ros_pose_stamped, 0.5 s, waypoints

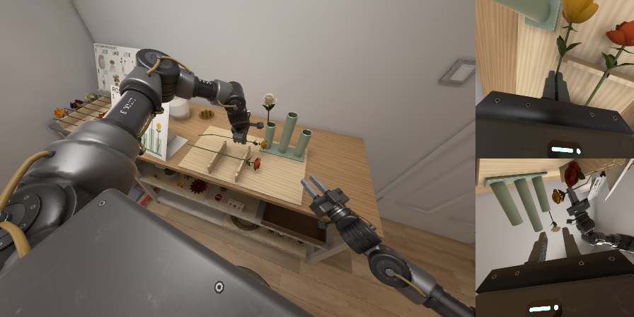R 524 -41 158, 60 80 -2, -80 60 2, 30. L 657 286 104, 34 0 -94, -93 -15 -33, 3. Camera 120 36 647, 58 31 -75, 47 -88 0
right_pose: {position: {x: 0.5243, y: -0.0407, z: 0.1581}, orientation: {x: -0.314, y: 0.641, z: 0.319, w: 0.624}}
right_gripper: {position: 0.0304}
left_pose: {position: {x: 0.6571, y: 0.2856, z: 0.1041}, orientation: {x: -0.747, y: 0.643, z: -0.130, w: 0.110}}
left_gripper: {position: 0.0025}

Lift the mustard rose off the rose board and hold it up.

right_pose: {position: {x: 0.5238, y: -0.0404, z: 0.1584}, orientation: {x: -0.314, y: 0.641, z: 0.319, w: 0.624}}
left_pose: {position: {x: 0.6597, y: 0.2174, z: 0.2786}, orientation: {x: -0.792, y: 0.512, z: -0.332, w: -0.021}}
left_gripper: {position: 0.0000}
